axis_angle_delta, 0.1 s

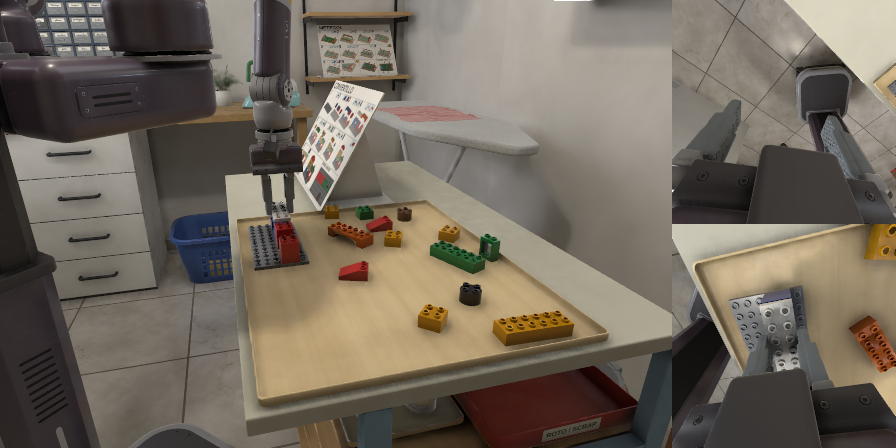R 320 -136 66, 0 0 -100, 71 -71 0, 31. L 410 263 312, -1 0 -100, -27 -96 0, 94. Base. Camera -341 -677 362, 79 49 -37, 52 -85 -2

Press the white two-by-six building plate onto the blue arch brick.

right position: 0.0 0.0 -0.2; rotation: -0.39 0.90 -0.19 0.2; gripper: 1.9
left position: 0.0 0.0 0.0; rotation: 0.99 0.15 0.04 0.1
base: 0.0 0.0 0.0
